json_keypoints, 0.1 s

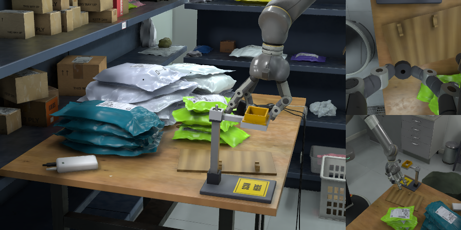R 541 263 168, 7 1 -100, 99 13 7, 25, tips 0 -26 175, 30 99 175, 0 22 177, -30 98 175. Camera 57 1751 639, 45 -84 -30, -88 -47 1
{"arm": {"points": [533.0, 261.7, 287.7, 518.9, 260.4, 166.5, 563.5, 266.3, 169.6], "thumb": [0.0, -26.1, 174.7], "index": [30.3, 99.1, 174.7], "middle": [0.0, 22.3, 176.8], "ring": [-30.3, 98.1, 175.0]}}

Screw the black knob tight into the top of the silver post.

{"arm": {"points": [542.1, 287.2, 334.6, 534.8, 284.3, 213.8, 564.3, 292.4, 215.7], "thumb": [0.0, 1.1, 163.2], "index": [30.3, 96.9, 175.5], "middle": [0.0, -18.8, 155.8], "ring": [-30.3, 95.8, 175.6]}}
